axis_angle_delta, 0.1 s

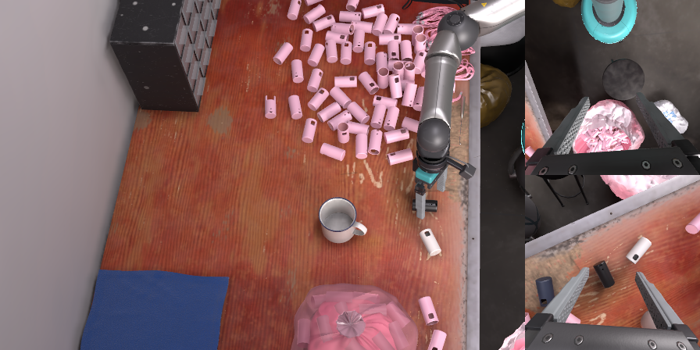R 456 -468 79, 17 5 -98, 86 -49 13, 80. L 339 -8 231, 0 0 -100, 0 100 0, 80. Camera 1262 -553 1720, -45 -17 -88, -13 98 -12

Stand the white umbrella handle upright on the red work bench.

right position: 2.8 0.1 -0.6; rotation: -0.10 0.05 -0.99 14.1
left position: 0.0 0.0 0.0; rotation: -0.39 0.92 -0.03 0.1
